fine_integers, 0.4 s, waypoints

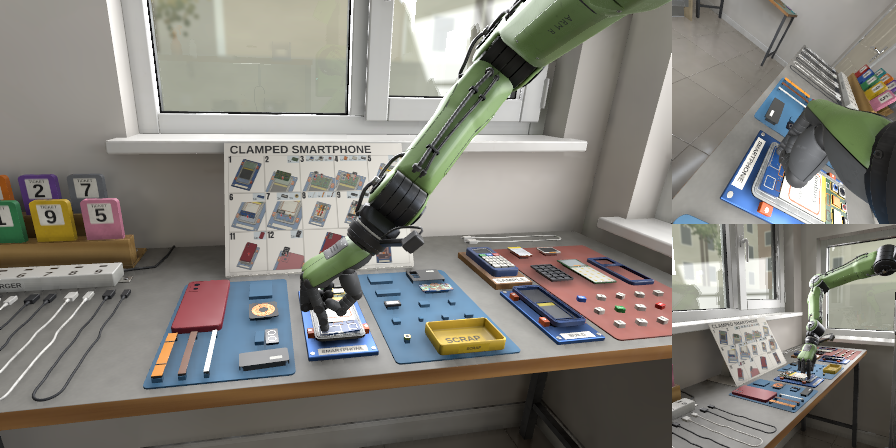R 303 -426 33, 1 0 -100, 100 0 1, 0, tips 21 44 80, 17 50 125, 6 44 74, -10 40 66. Base. Camera 383 94 375, -16 -93 -32, -99 17 2
30338,-42627,3343,22090,22173,121,0,2104,4396,8024,1688,4968,12503,598,4375,7413,-998,4019,6595,0,0,0

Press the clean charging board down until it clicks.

28792,-43102,3307,22439,22421,-1039,0,2060,4422,8072,1605,5208,12612,590,4298,7495,-996,4019,6585,0,0,-2
